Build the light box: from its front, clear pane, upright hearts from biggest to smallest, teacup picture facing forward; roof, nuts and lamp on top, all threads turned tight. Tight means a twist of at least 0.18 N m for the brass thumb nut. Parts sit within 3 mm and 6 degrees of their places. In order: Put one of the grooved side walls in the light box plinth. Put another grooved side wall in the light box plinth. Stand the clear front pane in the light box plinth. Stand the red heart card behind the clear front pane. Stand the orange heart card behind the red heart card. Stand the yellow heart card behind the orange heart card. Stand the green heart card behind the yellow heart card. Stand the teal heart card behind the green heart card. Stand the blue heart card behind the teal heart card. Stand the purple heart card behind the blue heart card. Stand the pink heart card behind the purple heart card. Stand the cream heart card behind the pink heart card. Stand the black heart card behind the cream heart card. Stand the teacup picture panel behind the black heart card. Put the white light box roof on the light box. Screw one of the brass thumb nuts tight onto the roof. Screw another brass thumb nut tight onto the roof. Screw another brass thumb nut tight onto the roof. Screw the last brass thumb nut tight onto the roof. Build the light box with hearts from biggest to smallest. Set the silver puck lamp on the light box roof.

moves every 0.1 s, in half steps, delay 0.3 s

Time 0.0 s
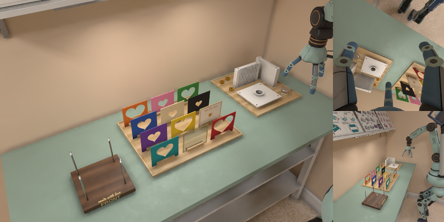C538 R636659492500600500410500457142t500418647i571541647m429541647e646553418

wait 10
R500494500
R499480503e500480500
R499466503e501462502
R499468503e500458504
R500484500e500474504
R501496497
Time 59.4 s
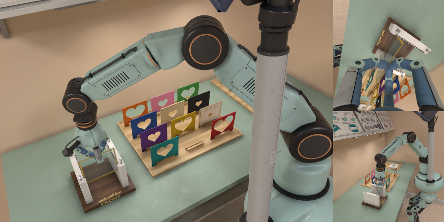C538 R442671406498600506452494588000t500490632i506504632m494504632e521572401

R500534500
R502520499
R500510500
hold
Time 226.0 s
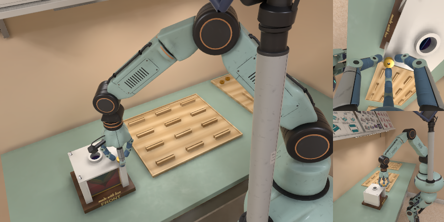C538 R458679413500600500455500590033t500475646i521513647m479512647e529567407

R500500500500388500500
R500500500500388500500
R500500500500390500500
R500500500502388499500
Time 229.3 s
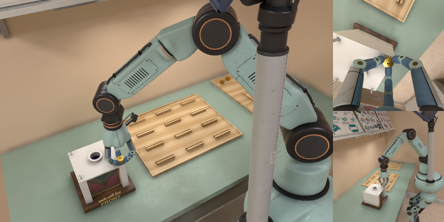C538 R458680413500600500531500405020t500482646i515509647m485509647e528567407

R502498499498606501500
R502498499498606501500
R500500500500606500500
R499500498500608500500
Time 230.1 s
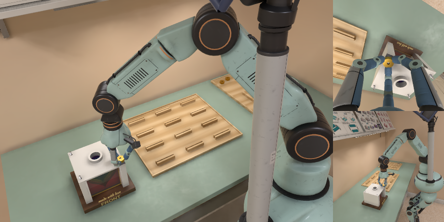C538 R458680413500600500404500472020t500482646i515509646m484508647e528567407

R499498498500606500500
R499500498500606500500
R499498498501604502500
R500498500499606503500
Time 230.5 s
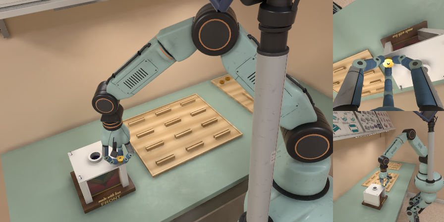C538 R458680413501600501418501558020t500482646i515509646m484509647e528567407

R500498500498606501500
R499498498500606500500
R497498499500606500500
R498498501501606502500
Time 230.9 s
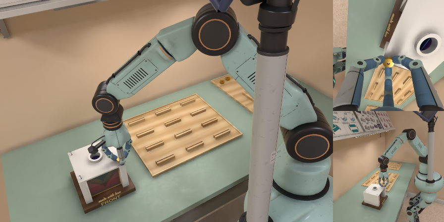C538 R458680413501600500473500596020t500482646i515509646m484509647e528567408

R498498501501606502500
R500498500500606500500
R500498500500606500500
R498498501500604500500
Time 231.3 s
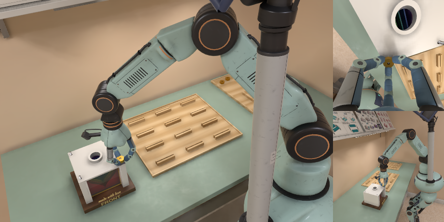C538 R458680413501600499550500587020t500482646i515509647m484509647e528567408

R498498501501576502500
R500498500501534502500
hold
hold
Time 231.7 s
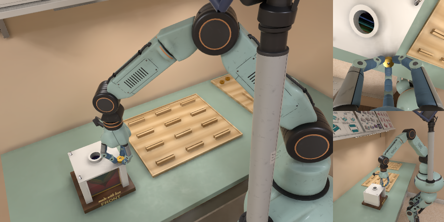C538 R458680413500600499597500526020t500482646i515509647m484509647e528567408

R499498503500498500500t500506497i492495496m509495495
R499498503500496500500t500501499i498499499m502499499
R500498500500486500500t500498500i501501500m499501500
R500498500500472500500t500496500i503502500m497502500
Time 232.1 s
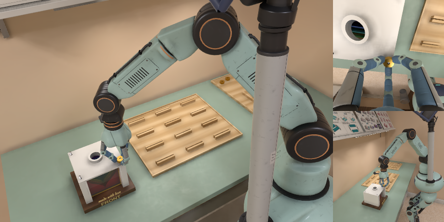C538 R458680413500600499599500511020t500482646i515509647m485509647e529567408

R500500500500436500500t500495500i505502500m495503500
R500500500500400500500i506502499m495503499
R500500500500384500500i504501500m497502500
R500500500500380500500
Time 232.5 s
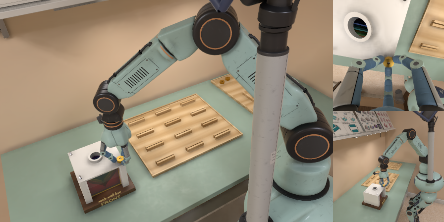C538 R458679413500600499596500528025t500479646i517511647m482510647e529567408

R500502500502380499500
R500502500502382499500
R500500500499380498500i499500500
R500500500499380498500
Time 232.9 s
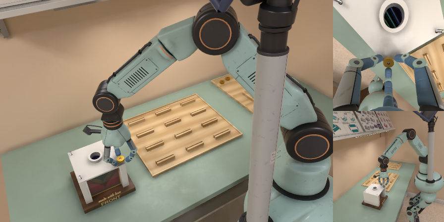C538 R458679413500600499541501591033t500476646i522512647m478513647e528567408

R500500500500380500500
R500500500500380500500
R500500500500382500500
R500500500500380500500
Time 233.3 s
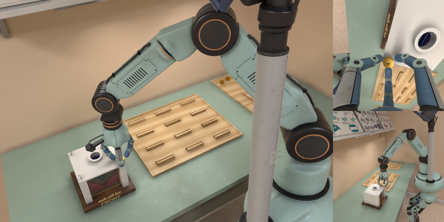C538 R458680413501600500454500589033t500476646i521513647m478513647e528567407

R500500500500380500500
R500500500500380500500
R500500500502380499500
R500500500502382499500
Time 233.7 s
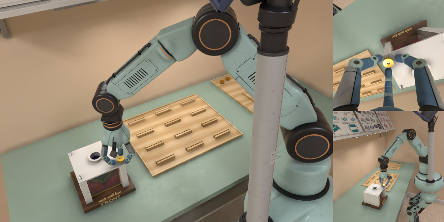C538 R458679413500600501402500521033t500476646i521512647m478513647e528567407

R500500500500380500500
R500500500500382500500
R500500500500380500500
R500500500500380500500
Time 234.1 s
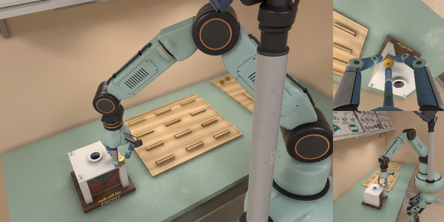C538 R458680413500600501417500445033t500476646i521512647m478513647e528567407

R500500500502382499500
R500500500502382499500
R500500500500382500500
R500500500500380500500
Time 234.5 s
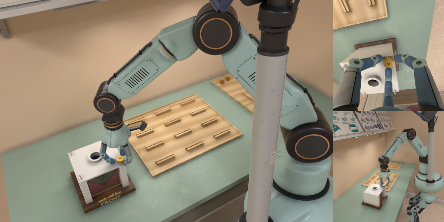C538 R458680413499600500491500400033t500476646i521512647m478513647e529566408

R500500500500378500500
R500500500500388500500
R500502500500430500500
hold
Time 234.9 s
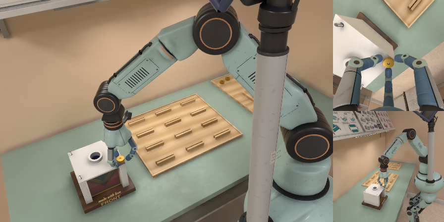C538 R458680413499600500579500439033t500476646i521512647m478513647e529567408

R500500500
hold
Rt500504500i496497500m505497500
hold
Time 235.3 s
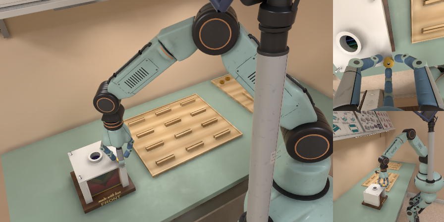C538 R458680413500600499597500477033t500476646i521512647m478513647e528567408

R500500500500504500500t500504500i496497500m505497499
R500500500500512500500t500504500i496497500m505497499
R500500500500526500500t500504500i495497500m505497500
R500500500500560500500t500500501i499500500m502499500
R500500500500590500500t500503498i494498497m504497497
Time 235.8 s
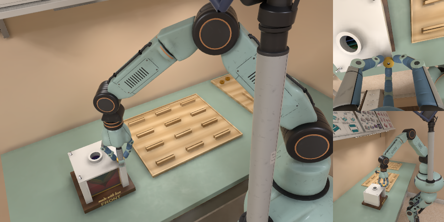C538 R458680413500600499597500475024t500480646i518510647m483510647e529567408

R500500500500602500500t500507496i489496494m509494494
R498500501500604500500t500510495i486494493m511491493
R498500501500604500500
R498498501500608500500
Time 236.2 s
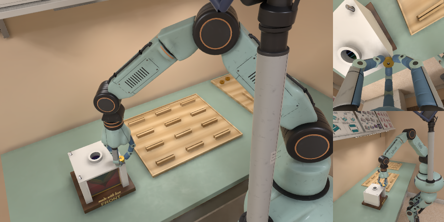C538 R458680413499600499579500438022t500481647i517509647m484510647e529567408

R500498500500608500500
R500498500501606502500
R500498500501606502500m510491494
R500498500498606501500
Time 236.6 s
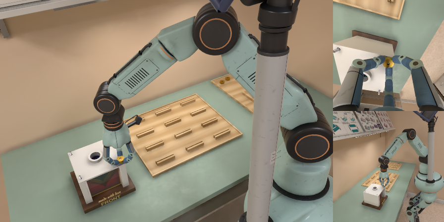C538 R458680413500600500511500401020t500482646i516509646m485510646e529567407

R500498500498608501500
R501498502500606500500
R500498500500606500500
R500498500500606500500
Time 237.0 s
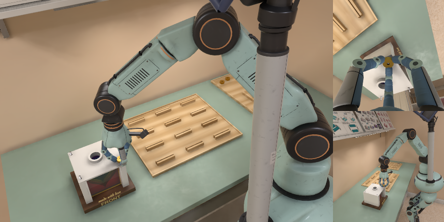C538 R458680413499600501430500429020t500482646i515509646m485510646e529567407

R501498502500606500500
R501498502500606500500
R500498500498608501500
R502498499498606501500i489494494m510490494
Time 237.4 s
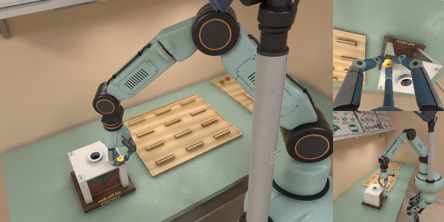C538 R458680413500600501400500490020t500482646i515509646m485510646e528567407

R502498499500604500500
R502498499500606500500
R502498499500608500500
R502498499500606500500
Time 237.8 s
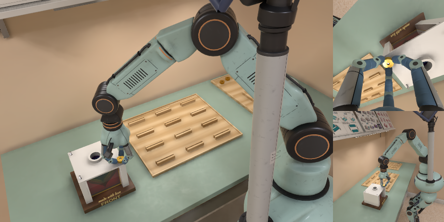C538 R458680413501600500423500564020t500482646i515509646m485510646e528567407

R500498500500606500500
R500498500500606500500
R502498499501606502500
R501498497501606502500
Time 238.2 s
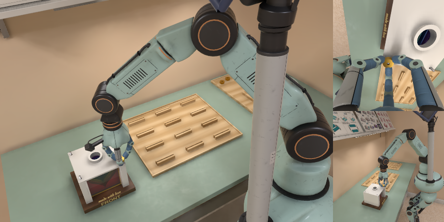C538 R458680413501600500492500600020t500482646i515509646m485509646e528567408

R499498498498606501500
R500498500498608501500
R500498500500606500500
R499498498500578500500
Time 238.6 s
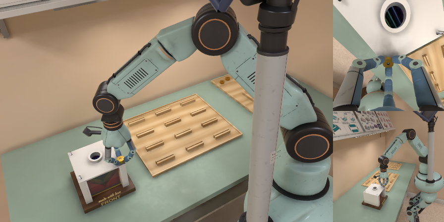C538 R458680413500600500565500576020t500482646i515509646m485509646e528567408

R499498498500536500500
Ri489493494m509489494
hold
Rm509491494
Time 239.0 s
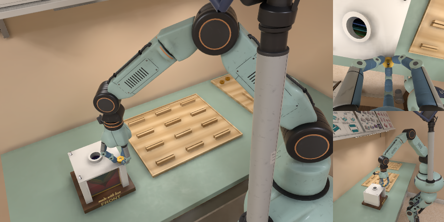C538 R459680413500600499599500512020t500482646i515509646m485509646e528567408

Rt500504499i495497498m504495498
R497498499500498500500t500499500i500501500m500501500
R497498499500490500500t500498500i502501500m498501500
R500498500500480500500t500496500i503502500m496502500
R500500500500450500500t500496500
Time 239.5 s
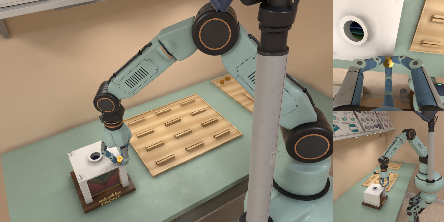C538 R459680413500600499599500510021t500481646i516509646m485509646e528567408

R500500500500412500500
R500500500500388500500i502501500m498501500
R500500500500380500500t500499500i502501500
R500500500500382500500
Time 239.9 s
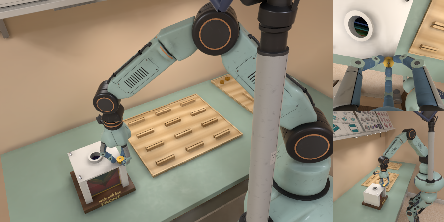C538 R458680413500600499596500529027t500478646i518511647m482511646e528567408

R500500500500380500500m499500500
R500500500500380500500
R500500500500380500500
R500500500500380500500
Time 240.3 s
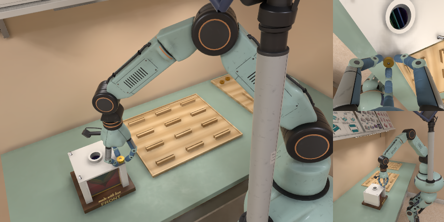C538 R458680413501600499541501591031t500476646i520512647m480512646e528567408

R500500500502378499500
R500500500502380499500
R500500500500382500500
R500500500500382500500
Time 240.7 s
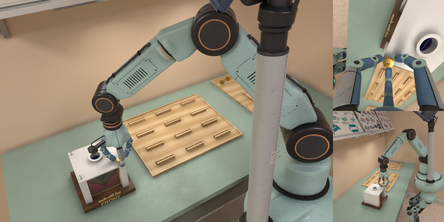C538 R458680413501600500454501589032t500476646i521512647m479512646e528567408

R500500500500382500500
R500500500500380500500
R500500500500380500500
R500500500502380499500
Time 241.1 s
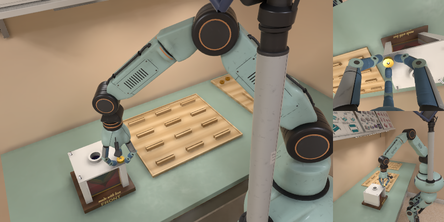C538 R458680413500600501402500519032t500476646i521512647m479512646e528567407

R500500500502382499500
R500500500500382500500
R500500500500380500500
R500500500502382499500
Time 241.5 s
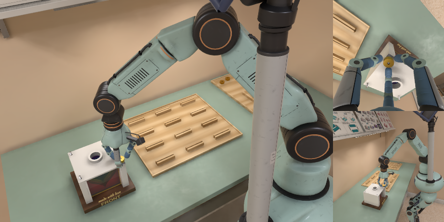C538 R458680413499600501424500435032t500476646i521512647m479512646e529567407

R500500500502380499500
R500500500500380500500
R500500500500378500500
R500500500500382500500
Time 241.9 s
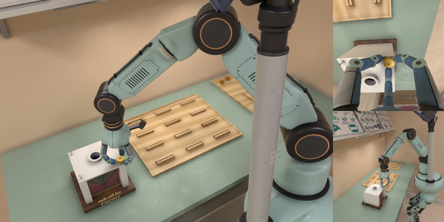C538 R458680413499600500503500400032t500476646i521512647m479512646e529566407

R500500500500380500500
R500500500500412500500
R500500500500460500500
hold
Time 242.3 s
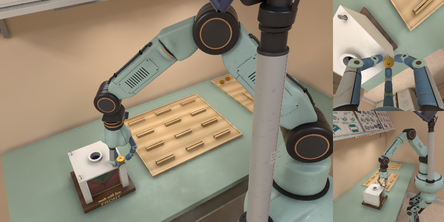C538 R458680413499600499580500440032t500476646i521512647m479512646e529567408

hold
Rt500505500i496497500m504498500
R500500500500502500500
Ri496497500m504498500
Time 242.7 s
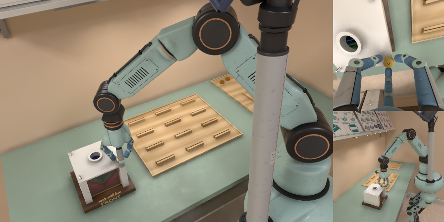C538 R458680413499600499597500477032t500476646i521512647m479512646e529567408

R500500500500504500500t500505500i495497500m504498500
R500500500500508500500t500499500i495497500m504498500
R500500500500516500500t500499500i499500500m504497500
R500500500500530500500t500506497i492496495m507496496
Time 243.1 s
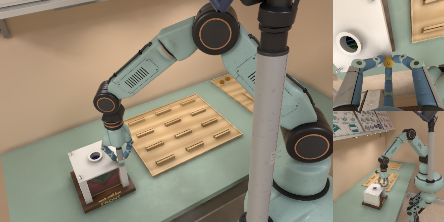C538 R458680413499600499597500475023t500481647i517510647m483510647e529567408

R500500500500560500500t500516493i482490489m517490490
R500500500500586500500t500521490i475487484m523486484
R500500500500596500500
R500500500500598500500t500520489i473488482m524484482
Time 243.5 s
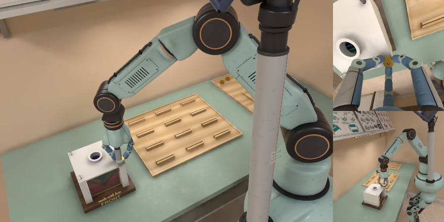C538 R458680413499600499591500458021t500481646i516508647m485509647e529567408

R500498500500600500500t500521488i472488481m525482481
R500498500500600500500i471488481
R499498498500598500500t500520489i471489482m524482482
R499498498500598500500
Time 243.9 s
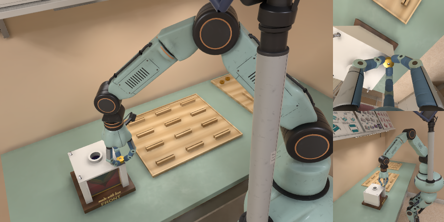C538 R458680413499600500532500405018t500483646i516506646m486510646e529567408

R499498498500600500500
R500498500500600500500
R500498500498598501500
R500498500498598501500
